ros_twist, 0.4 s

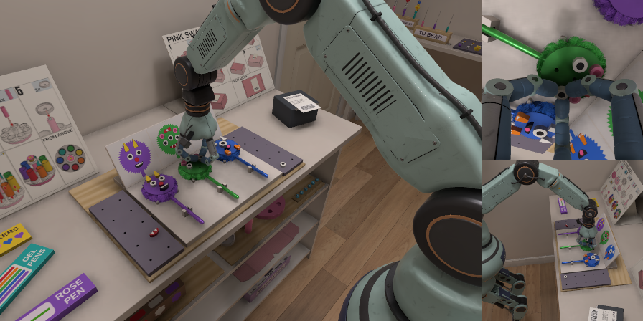R 540 -111 56, -1 0 -100, 99 -13 -1, 11, tips 0 -15 132, 11 6 132, -12 6 132. Base. Camera 60 393 606, 44 -65 -62, -80 -59 4

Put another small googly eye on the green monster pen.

twist: {linear: {x: 0.000, y: -0.001, z: -0.010}, angular: {x: 0.00, y: 0.00, z: 0.00}}
gripper: {position: 0.000}
thumb: {thumb_x: 0.000, thumb_y: 0.000, thumb_z: 0.000}
index: {index_x: 0.003, index_y: 0.001, index_z: 0.003}
middle: {middle_x: 0.000, middle_y: -0.002, middle_z: -0.002}
cmd_vel: {linear: {x: 0.000, y: 0.000}, angular: {z: 0.000}}
